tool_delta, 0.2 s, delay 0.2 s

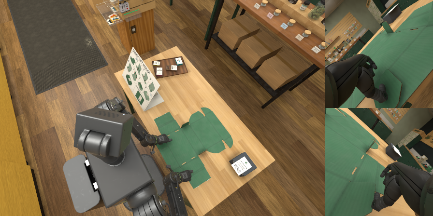R 167 1173 93, 10 99 3, 96 -11 27, 27, tips 9 12 90, 13 68 92, 5 37 62, -8 34 56, -18 33 50. L 43 1208 312, 19 98 6, -94 20 -28, 29, tips 12 -11 90, 13 -68 91, 5 -37 62, -8 -34 56, -18 -33 50. Base. Camera 1219, 1 90 44, 100 -1 0

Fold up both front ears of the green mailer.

R556489487493505471502t510498500i500500500m500499500r500500499l500500500 L500500502500500500501t504501501i500501500m500500501r500500500l500501500 B500500500
